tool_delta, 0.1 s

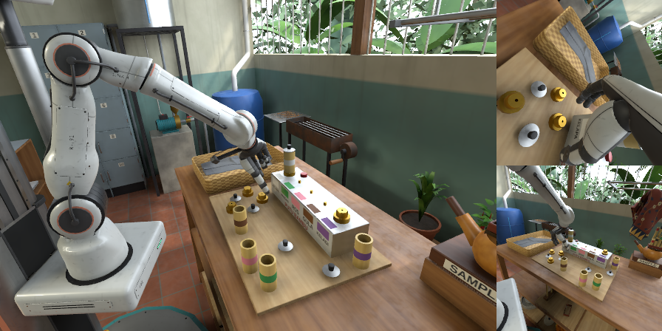R 14 469 876, 38 92 3, -18 4 98, 106, tips 21 3 177, 34 129 178, 9 132 178, -14 57 94, -30 56 85. Base. Camera 568, -3 42 91, 100 7 0

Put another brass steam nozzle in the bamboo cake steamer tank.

R500501503498510488479t500512500i500487500m500488500r500500500l500500500 B500500500
